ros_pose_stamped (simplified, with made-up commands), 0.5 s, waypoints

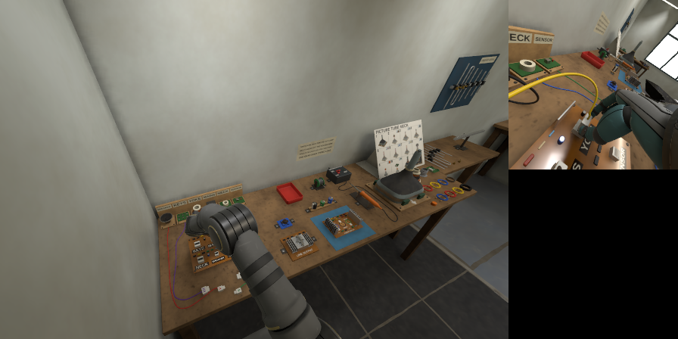R 574 23 807, 27 -6 -96, 1 -100 6, 9, tips 15 25 104, 14 55 106, 5 38 53. Base. Camera 21 125 1544, 74 -31 -59, -39 -92 0
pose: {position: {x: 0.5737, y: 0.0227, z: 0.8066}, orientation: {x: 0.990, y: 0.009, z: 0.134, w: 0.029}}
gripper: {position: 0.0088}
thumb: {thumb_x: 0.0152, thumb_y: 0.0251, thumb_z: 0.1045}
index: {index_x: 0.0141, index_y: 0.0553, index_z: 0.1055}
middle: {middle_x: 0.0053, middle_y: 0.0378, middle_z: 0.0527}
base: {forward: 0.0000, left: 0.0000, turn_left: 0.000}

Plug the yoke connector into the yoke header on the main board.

pose: {position: {x: 0.5711, y: 0.0233, z: 0.7997}, orientation: {x: 0.985, y: 0.015, z: 0.170, w: 0.032}}
gripper: {position: 0.0000}
thumb: {thumb_x: 0.0141, thumb_y: 0.0473, thumb_z: 0.0954}
index: {index_x: 0.0166, index_y: 0.0323, index_z: 0.0955}
middle: {middle_x: 0.0053, middle_y: 0.0373, middle_z: 0.0533}
